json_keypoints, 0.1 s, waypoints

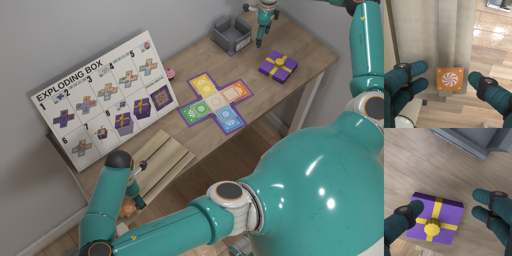R 600 -321 887, -1 -1 -100, 59 -80 0, 57, tips 0 -38 145, 12 37 146, -12 37 146. L 337 393 837, 0 0 -100, -97 -23 0, 47, tips 0 33 145, 12 -32 147, -12 -32 147. Base. Camera -162 503 2021, 43 -29 -85, -56 -83 0
{"right": {"points": [601.6, -319.6, 1007.3, 577.0, -289.5, 887.4, 623.0, -351.6, 887.3], "thumb": [0.0, -37.7, 145.3], "index": [11.5, 36.7, 146.2], "middle": [-11.5, 36.5, 146.3]}, "left": {"points": [337.1, 392.5, 957.2, 303.8, 385.0, 837.3, 369.5, 400.7, 837.1], "thumb": [0.0, 32.9, 145.4], "index": [11.5, -31.8, 147.1], "middle": [-11.5, -31.6, 147.1]}, "base": [0.0, 0.0, 0.000]}

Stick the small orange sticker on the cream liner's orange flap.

{"right": {"points": [602.0, -318.2, 1006.9, 577.7, -287.9, 886.9, 623.5, -350.8, 886.9], "thumb": [0.0, -38.0, 145.4], "index": [11.5, 37.1, 146.2], "middle": [-11.5, 36.9, 146.3]}, "left": {"points": [329.1, 412.5, 949.2, 295.8, 404.8, 829.3, 361.1, 421.0, 829.0], "thumb": [0.0, 32.7, 145.4], "index": [11.5, -32.0, 146.5], "middle": [-11.5, -31.0, 146.6]}, "base": [-0.3, 0.3, 0.000]}
